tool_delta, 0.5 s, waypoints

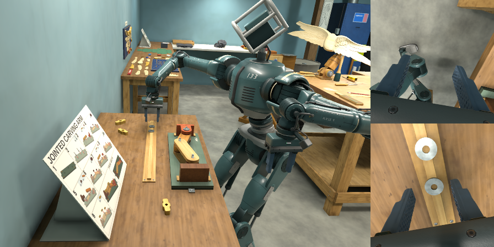R -145 567 1419, 0 100 0, -100 0 -9, 50. L 342 474 811, 0 100 0, -99 0 -14, 60. Base. Camera 631, 2 38 93, 100 -6 0

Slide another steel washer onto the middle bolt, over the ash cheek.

R487500537500500500492 L500500500 B500500500
